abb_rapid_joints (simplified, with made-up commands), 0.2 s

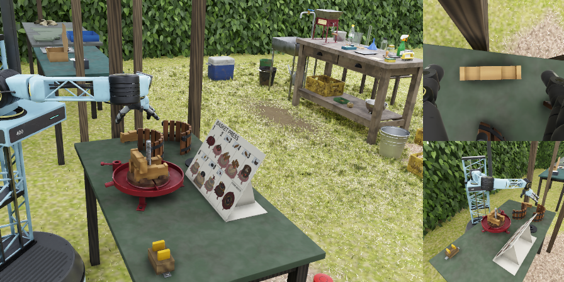R joints -7 84 80 108 107 -52 -121, 295 628 129, -37 33 -87, 66 75 1, 150, tips 0 -88 176, 30 122 160, 0 85 179, -30 124 157. Torso joints 533. Base. Camera 1347 -1261 909, -28 88 -38, 94 33 6
MoveAbsJ [-7.4,84.1,80.0,108.0,107.4,-51.7,-120.9], v10, fine, tool0;
g_MoveTo 149.6;
Set_thumb [0.0,-87.6,176.0];
Set_index [30.3,121.9,159.5];
Set_middle [0.0,85.4,178.6];
Set_ring [-30.3,124.3,157.0];
Set_torso [533.5];
Set_base [0.0,0.0,0.0];

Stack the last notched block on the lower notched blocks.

MoveAbsJ [-8.0,86.2,79.1,106.7,107.1,-51.9,-124.8], v150, fine, tool0;
g_MoveTo 149.8;
Set_thumb [0.0,-87.7,175.9];
Set_index [30.3,125.7,155.8];
Set_middle [0.0,85.3,178.8];
Set_ring [-30.3,124.1,157.4];
Set_base [-0.1,0.0,0.0];
